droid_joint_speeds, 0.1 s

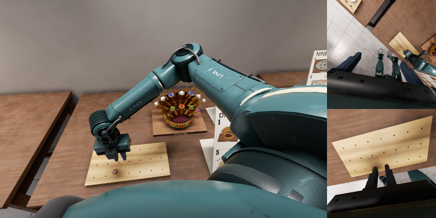R joints 85 20 -113 101 -98 67 -68, 389 -49 119, -3 -2 -100, -48 -88 3, 21. L joints 123 41 -97 92 -65 103 -128, 450 201 485, 0 0 -100, 0 -100 0, 110. Torso joints 458. Base. Head -36 46. Camera 95 -47 637, 57 -41 -72, -58 -81 0

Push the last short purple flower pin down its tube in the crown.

[-0.14, -0.27, 0.00, -0.18, -0.10, -0.07, 0.13, 0.82, 0.00, -0.01, 0.00, 0.00, 0.00, 0.00, 0.01, 0.00, 0.000, 0.000, 0.000, 0.00, 0.00, 0.00]
